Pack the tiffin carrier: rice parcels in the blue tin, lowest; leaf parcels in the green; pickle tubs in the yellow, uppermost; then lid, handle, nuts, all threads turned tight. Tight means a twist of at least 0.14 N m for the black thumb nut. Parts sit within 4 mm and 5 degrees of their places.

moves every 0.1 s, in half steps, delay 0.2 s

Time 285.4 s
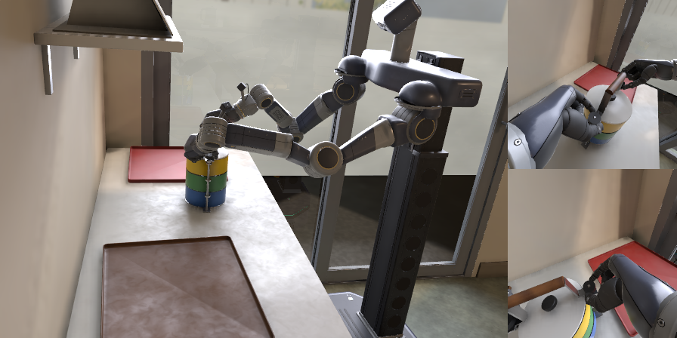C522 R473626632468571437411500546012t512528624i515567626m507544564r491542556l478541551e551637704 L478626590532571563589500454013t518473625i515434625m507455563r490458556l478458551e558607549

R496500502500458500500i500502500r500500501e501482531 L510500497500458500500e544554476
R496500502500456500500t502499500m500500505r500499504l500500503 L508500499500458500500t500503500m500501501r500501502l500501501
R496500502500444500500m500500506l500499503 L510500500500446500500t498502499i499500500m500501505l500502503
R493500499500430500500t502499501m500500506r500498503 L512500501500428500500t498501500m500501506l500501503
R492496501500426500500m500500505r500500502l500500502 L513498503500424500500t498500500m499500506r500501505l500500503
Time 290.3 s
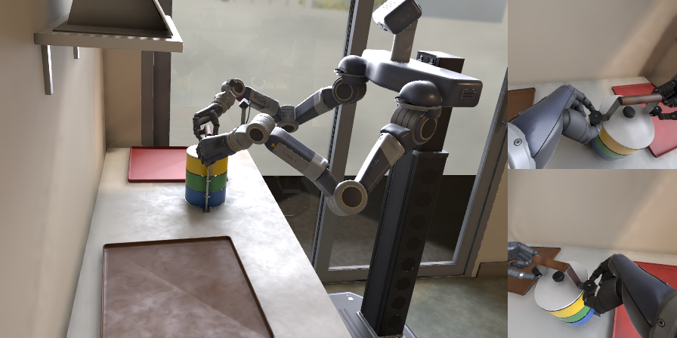C522 R472627632521571433404501471015t515525624i515567625m506544574r490540566l479539559e547627713 L478627589480572567595499530014t515474624i515431625m506457574r490460566l479460559e577631541

R496496492499438502500t500501500i500499500 L509498505500438500500t500499500i500501500e486508535
R499496494499464502500t501509498i501490498m500500498r500500498l500500498 L506498502500462500500t501490498i501509498m500500498r500500498l500499498
Rt501516496i502484496m500500497r500500497 Lt501483496i501515496m500500497r500500497l501500497
Rt501516496i502485496m500500497r500500497l501500497 Lt500499500i499499500m500500501r499500500l500500501
Rt501516496m500500497r500500497l501501497 Lt501494499i501504499m500500501r499500500l500500501
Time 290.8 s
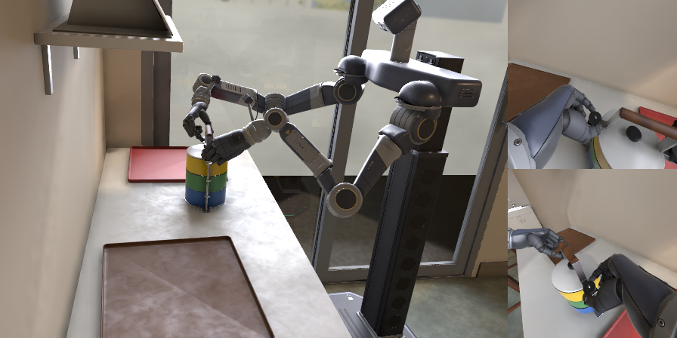C522 R471626632551571451430500428012t515527624i516565625m506544573r490540565l479539559e532613702 L479626590450571550570499572011t515472624i516434625m506457573r490460565l479461558e578636548

Ri502485495m500500497r500500497 Lt502488497i502511497m500500498r500499498l500499498
R503498500500506500500m500500497r500500497l500500498 L501500498498506499500t502485496i502515496r500500497
R506500502500532500500m500500497r500500497l500500498e529528535 L498500496498532499500t501484495m500500497r500500497
R508500506500558500500 L496500495500556500500m500500497r500500497l501499498
R511500506500568500500t503516495m500500497r500501497l500501498 L495500494502566501500m500500497l501499498
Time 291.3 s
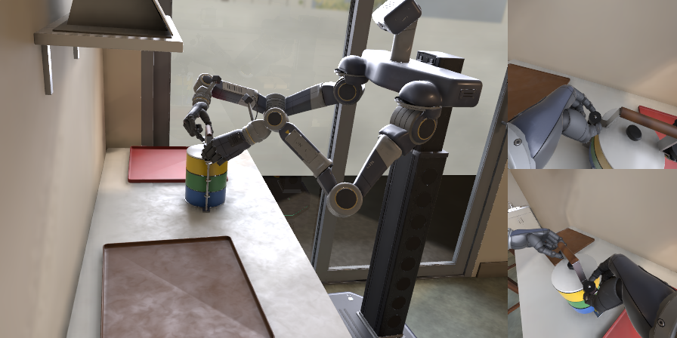C522 R471626632548571448427500432011t514528624i516564625m506544568r490540560l479540555e533614703 L479626590453571552573499568010t515471624i516435624m506457571r490460562l479460556e577636548

R509502505500574500500 L494500495500574500500m500500497r500499497l500499498
R509502505500578500500t505514496m500500497l500501498 L491500498500580500500
R512500504500580500500i501483495m500501498r499501499 L490500500502582501500t496484495m500500497r500499497l500500498
R510498500500566500500 L493498502502568501500
R507498498500550500500 L496496502502550501500t494483495m500499498r500499498l500499498
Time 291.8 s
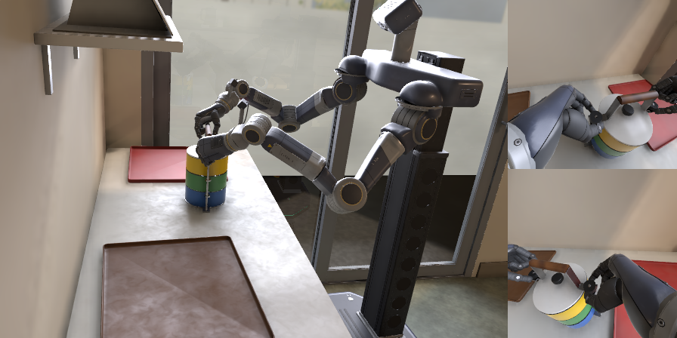C522 R472627632505571430400500493009t513530623i517565625m506544564r490541557l478541552e548627715 L478627589495572570600499508010t520472624i515435624m506457566r490459559l478459553e576629540

R507498498500542500500t508513497i502484495m500501499r500501499l500501499e495512481 L499496502502542501500
R506500499500540500500 L498498496500538500500
R504500498500540500500 L497498498500538500500t496486495i503514496m500499499r500499499
R504498498502540501500t507512498i501488496 L497498498500538500500t496489496i502511497
R502498497502526501500t503505499i500495499 L500498497500526500500t499496499i501504499
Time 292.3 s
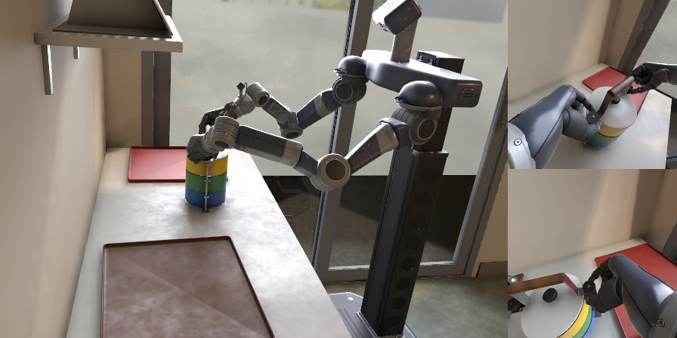C522 R473626632474571434407500537011t512528623i517564625m506545563r490543556l478542551e551633711 L477627590527571566593499463009t518470624i515435624m506456564r490458556l478458551e563615544

R502498497t498500500i500503501 Lt501502500i499499500m500501501r500501501
R500500500501490498500t498499499i500504500 L505500496497488500500t502504501i499495501
R497500500501472498500t499498499i500505500e508490526 L508500496497470500500
R497500500500464500500 L509500495500464500500
R499500502500462500500 L508502496500462500500i499498500
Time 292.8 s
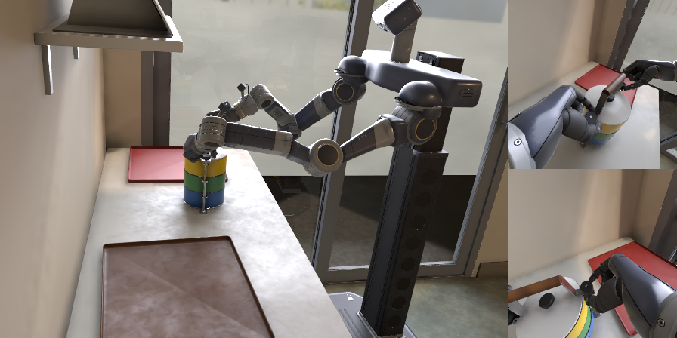C522 R473626632469571437410500544013t512527623i516565625m506545563r490543556l478542551e549634707 L477626590532571563590499456010t517471624i516435625m506456564r490458557l478458551e558606548

R499498502500462500500t501499501i499502500m500499505r500499504l500500503 L507500498500462500500e542548472
R496498502500462500500t502499501m500499506l500499504 L508498496500462500500
R494498501500452500500t502499501m500500506r500498507l501497506 L510500497500452500500i500501499
R494498501500436500500t502499501m500500503l500499503 L513500500500434500500i500502499
R493498499500426500500m500500502r500501503 L514500501500424500500i500503499
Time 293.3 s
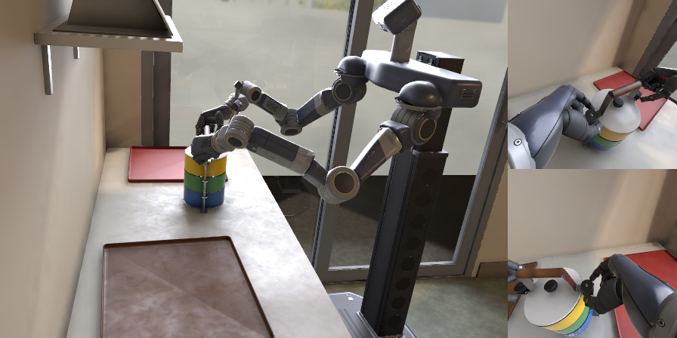C522 R472627632494571430400500509017t513525624i515569625m506544568r490541560l478541554e551630714 L477627589507571570600499491014t517472624i515430625m506456564r490458557l478458551e570621539

R494494498497444500500m500500502r500500502l500500502 L511496499502444501500i500505499
R501494496497476500500t501500500m500500502r500500502
R505498496m500500502 L502498497500496500500i500505499
Rm500500502
Rm500500502l501500501
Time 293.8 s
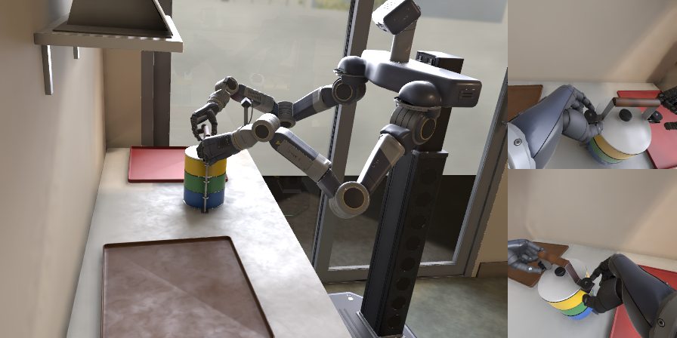C522 R471626632524571433406500466018t515524625i515570625m506544571r490541565l478540558e544623714 L478627590476571566594500535014t517472624i515431625m506456564r490458557l478458551e579632539

hold
Rm500500501l501499501 Li501504499
Ri500498500 Li501505499
hold
R504490498 L505488496
R504480498e490482503 L505478496
R504472498i500497500 L506470499
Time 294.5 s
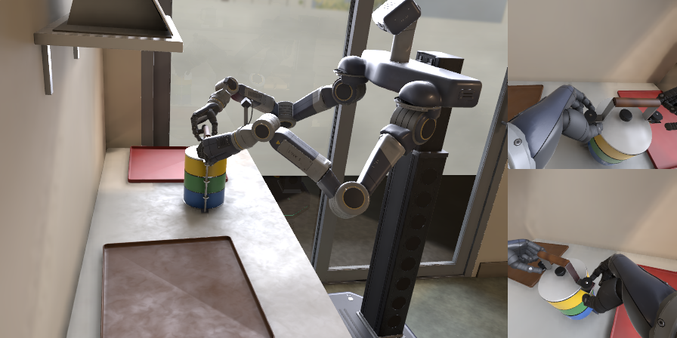C522 R471626632524571433406500466018t515524625i515571626m506544573r490541566l479539559e545623714 L478627589476571566594500535013t517473624i516431624m506456564r490458557l478458551e579632539

R504470498t500498500i500498500 L506470499t501502500i500503500
R501478493i500501500 L501478493t500504500i500497501m500500503r500501502l500501502
R497486485500498500500t500499500m500500501 L495488484t498504500i499495501m500500506r500502503l500501503
R495494486i500502500 L497494485t498503500i499495501m500500506r500501505l501502505
R499498492 L501498493t498502500m500500506l500501503
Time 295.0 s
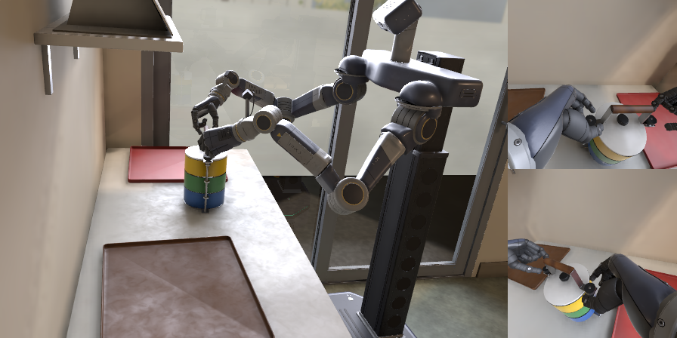C522 R472620631524571433406500466020t515522625i515570626m507544573r490541566l479539559e542619715 L478620588476571566594500535015t518475624i516433625m506456566r490459558l478459552e577628538

Lm500501503r500501503l500500503
Lm500500502r500500502l500500502
Lm500500502r500500502
Lr500500502l500500501
Lr500500502
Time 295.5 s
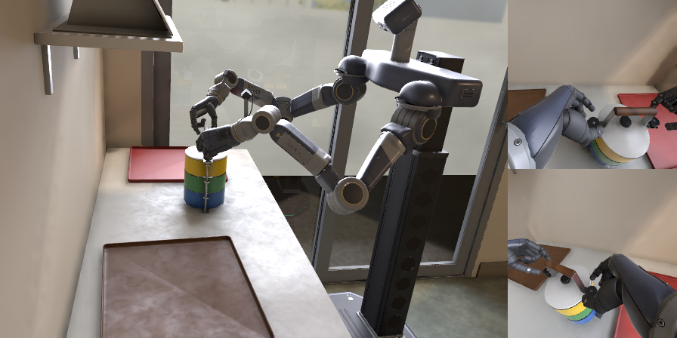C522 R471620630525571434406500465020t515522625i515571626m507544574r490541566l479539559e541618714 L478620587476571566594500535019t515478624i515429625m506457573r490460564l478460558e576628538

Ll501501502
hold
R503508500 L503506500500498500500
R501520498 L504520498
R501526498500498500500 L502528497
R501526498 L501528498
R503520500 L503518500
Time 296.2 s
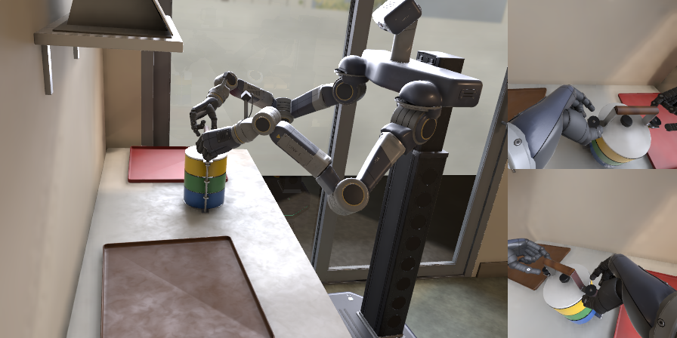C522 R471622630525571434406500465020t515522625i515571626m507544574r490541566l479539559e542620713 L478622587475571566594500535019t515478624i515429625m506457574r490460566l479461560e577629538

L503508500
R503498500 L503500500
hold
hold
Rt500502500i500498500 Lt500499500i500501500
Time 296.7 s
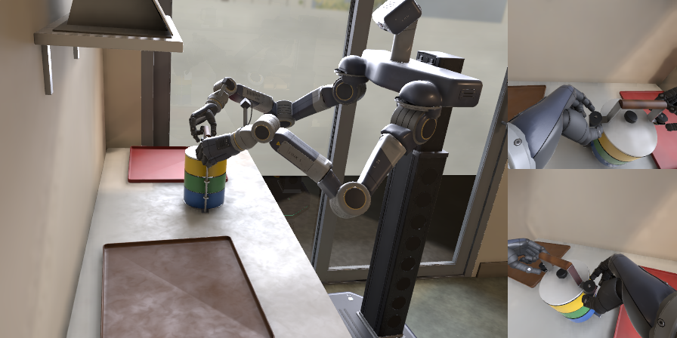C522 R471626630525571434407500464020t515522625i515571626m507544574r490541566l479539559e543622713 L478626587475571566593500535019t515478624i515429625m506457574r490460566l479461560e579632539

Lt500496499i501504499
Rt500502500i500497500 Lt500499500i500501500
Rt500510500i500490500 Lt500492500i500508500
Rt500503499i500497499 Lt499490501i500510501
Rt501509498i501491497m500500498r500500499l500500499 Lt500489500i501511500
Rt502518495i503482494m500500497r500500497l500500497 Lt501495498i501505498m500499500l500500499
R502498501t502524492i504476491m500500497 Lt502486494i503514494m500500497r500499498l500500497
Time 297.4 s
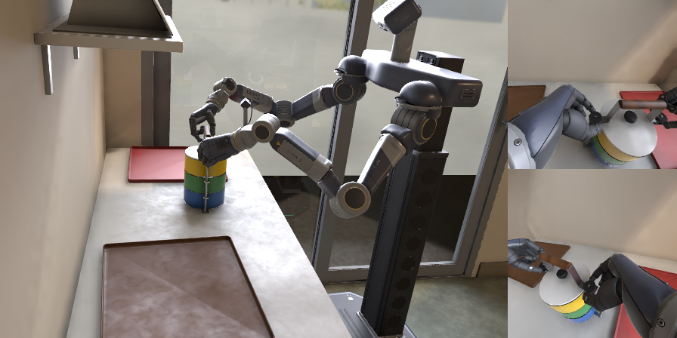C522 R471626630525571434407500464013t515527625i515567626m507544574r490541566l479539559e543622713 L478626586475571566593500536011t515472625i515435627m506457574r490460566l479461560e579631539

R502498501500502500500m500500497r500500497l501500497 Lt502477491i504522490r500500497
R505498504502524501500t502524492m500500497r500500497 L500500500500522500500m500500497r500500497l501500497
R509498505502554501500t502523492m500500497l501501498 L497500498500554500500t502476492i503522492m500500497r500500497l501499498
R513498503500570500500m500500497r500500497l500500498 L492498497500570500500m500500497r500500497l501499498
R510498500499552502500e516514505 L496496499502554501500t499476492m500500497r500500497l500500498
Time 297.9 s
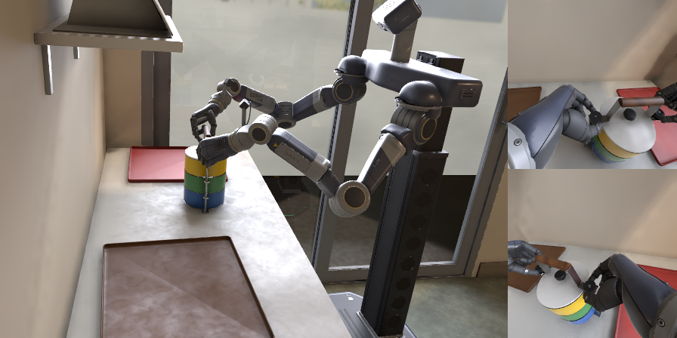C522 R471627630516571432403500477010t515529624i516565625m507544569r490540561l479539555e544623714 L477627586484571568597499524010t517471624i517436625m506457571r491460563l479461556e578630538

R503498500499522502500t505521493i503477492m500500497r500501497l500500498 L500494503502524501500
R500498500500506500500 Lt496475491m500500497r499500497l500500498
Rm500500497l500501498
Rt507522493r499501499 Lt496475491m500500497r500499498l500499498
Rt506520494m500501498 Lt496478492i502520493r500499499
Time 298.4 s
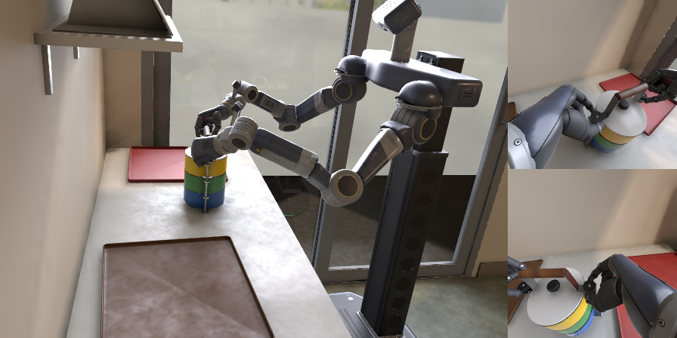C522 R471627630495571430400500507009t513530623i519564626m507544565r490541557l479540552e549627716 L477627586505571570600499494010t520472625i517436625m507456566r490460558l479460553e572623538

Rt503509498i500490497m500501500r500500499 Lt498490497i501509497m500500499
Rt499500500i500501500m500500501r501499500l500499501 Lt501500500i501500500m500500502r500501501l500501501
Rt500498500i500502500 Lt501502500i501498500m500500502
Rt500498500i500503500m500499501r500500501 Lt500503500i501498500
Rt501497500i501504500 Lt500504500i501497500
Ri501502500
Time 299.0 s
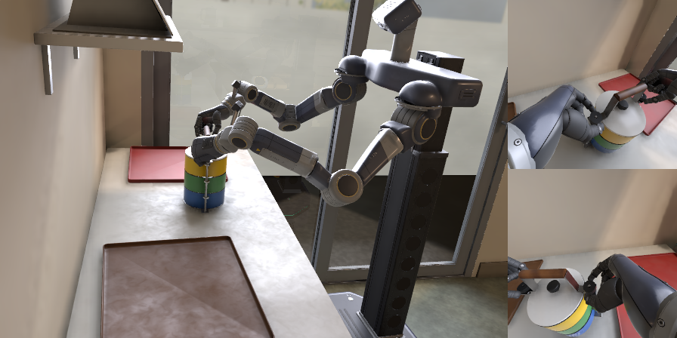C522 R471626630495571430400500507013t512527624i519566626m507545564r491541557l478539552e549626716 L477626586505571570600500494014t520474625i516433625m507456566r490461558l478460553e572623538

Ri500501500 Li500498500
Rt501498500i498501500m500500503r500500502l501500502 Lt498502500m500500503r500500502l501500502
Ri497501500m500500506r500498503l501500503 Lt497501500i499499500m500500505r500499505l501501503
Rt502498501i497501500m500500506r500499506l501499503 Li499499500m500500506l500500505
Ri498501500m500500506l500501504 Lt498499499m500500505r500500503l500500503
Rl500500503 Lr500500502l500500503
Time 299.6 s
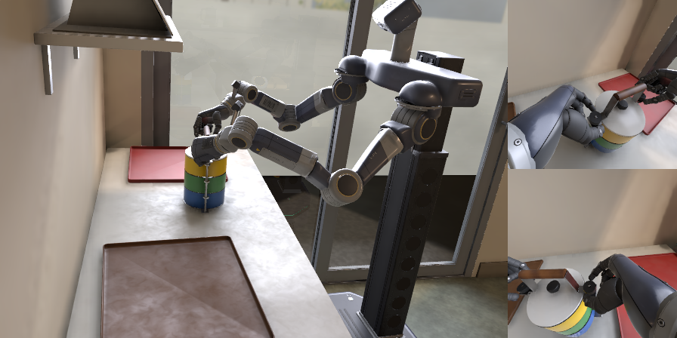C522 R471626630495571430400500507017t513524624i518569626m507544566r490541559l479539554e549627716 L477626587505571570600499493019t518478625i516430625m507457568r490461559l479461554e572622538

Ri499501500r500500502l500500503 Lr500500502
R502490507r500500502 L505492491t499500500i499500500l500500502
R501480518 L506480482t499503500i499497500r500500502
R497466533t500491500i499509500m499500501 L507466468t499512500i499488500
R496456545t500483500i500517500 L510454455t500518500i500482500
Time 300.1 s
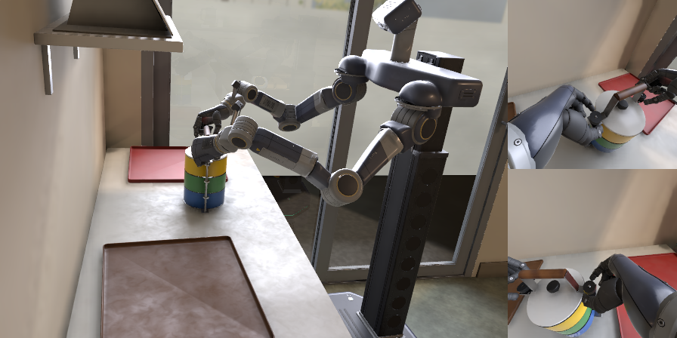C522 R471626630495571430400500507020t515523625i515571626m507544573r491540565l479539559e549626716 L477626586505571570600499493019t516477624i515429625m507457574r490460565l479461559e572622538

R494446556t500483500i500516500 L513446441e496464472
R493442568 L511442433t500508500e499458469
R493444568 L511446430
R493454565e505472526 L512454436
R494470554e507480521 L512470446
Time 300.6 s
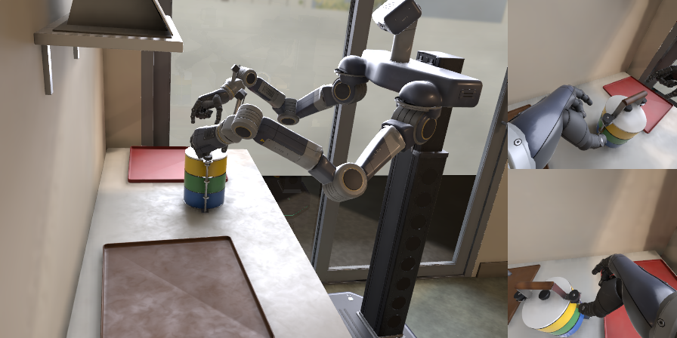C522 R469614644495571430400500507046t515505625i515588626m506544574r490540566l479539559e549620722 L479614572505571570600499494046t515495624i515411625m507457574r490460566l479461560e572615532

R497484540e506490512 L509484459
R499492524 L506492476
L503496492
hold
L503500500
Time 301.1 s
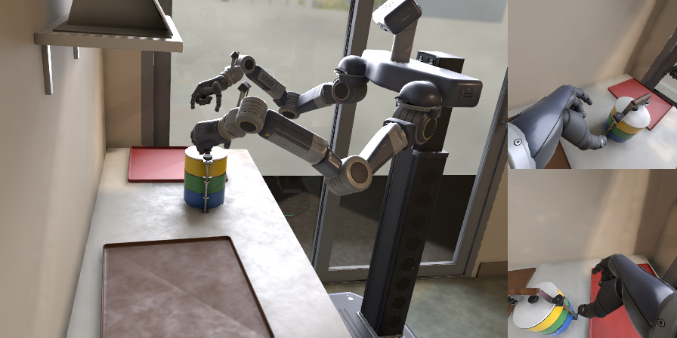C522 R467606657495571430400500507047t515504625i515589626m506544574r490540566l479539559e551616727 L481606559505571570600499493047t515496624i515411625m507457574r490460566l479461560e572609527

hold
hold
hold
hold
hold
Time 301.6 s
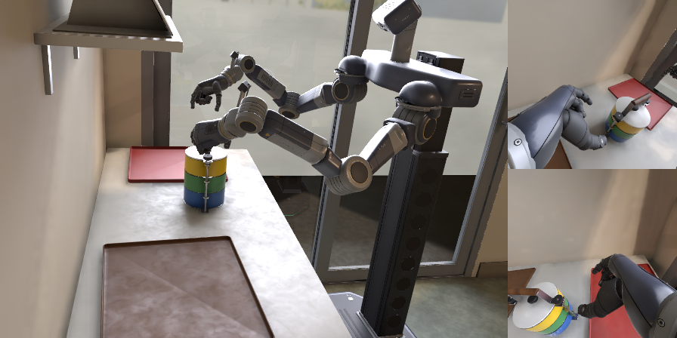C522 R467606657495571430400500507047t515504625i515589626m506544574r490540566l479539559e551616727 L481606559505571570600499493047t515496624i515411625m507457574r490460566l479461560e572609527

hold
hold
hold
hold
hold
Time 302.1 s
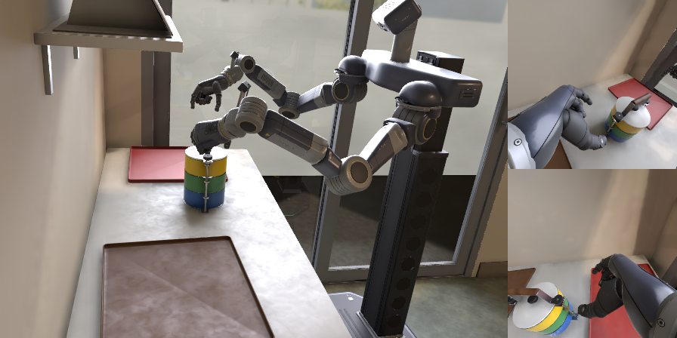C522 R467606657495571430400500507047t515504625i515589626m506544574r490540566l479539559e551616727 L481606559505571570600499493047t515496624i515411625m507457574r490460566l479461560e572609527

done
